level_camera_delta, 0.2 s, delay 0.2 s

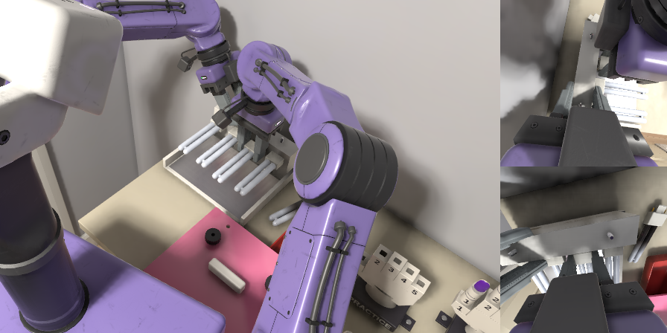R 77 680 636, 0 100 0, 78 0 -63, 31. L 51 658 714, 45 81 -36, -63 1 -78, 38. Base. Camera 749, 8 75 65, 99 -11 0

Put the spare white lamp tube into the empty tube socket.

R512501515500500500484 L497506496500500501487 B500500500
